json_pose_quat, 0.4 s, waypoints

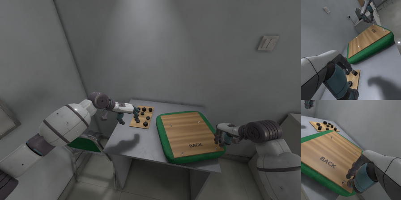R 633 -383 866, 0 0 -100, 98 19 0, 0, tips 19 47 152, 31 67 156, 5 65 155. L 786 136 888, 19 -6 -98, -38 91 -13, 63, tips 21 -16 153, 30 -99 154, 5 -100 155. Base. Head 0 35. Camera 202 0 1462, 81 0 -58, 0 -100 0
{"right": {"position": [0.633, -0.383, 0.866], "rotation": [0.000, 0.638, 0.770, -0.001], "gripper": 0.000, "thumb": [0.019, 0.047, 0.152], "index": [0.031, 0.067, 0.156], "middle": [0.005, 0.065, 0.155]}, "left": {"position": [0.786, 0.136, 0.888], "rotation": [0.086, -0.200, 0.975, -0.050], "gripper": 0.063, "thumb": [0.021, -0.016, 0.153], "index": [0.030, -0.099, 0.154], "middle": [0.005, -0.100, 0.155]}, "base": [0.000, 0.000, 0.000], "head": [0.001, 0.619]}

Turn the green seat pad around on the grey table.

{"right": {"position": [0.647, -0.397, 0.849], "rotation": [0.000, 0.574, 0.819, -0.002], "thumb": [0.021, 0.048, 0.153], "index": [0.031, 0.065, 0.155], "middle": [0.005, 0.066, 0.155]}, "left": {"position": [0.774, 0.240, 0.885], "rotation": [0.113, -0.316, 0.939, -0.077], "index": [0.029, -0.099, 0.154], "middle": [0.006, -0.100, 0.155]}}
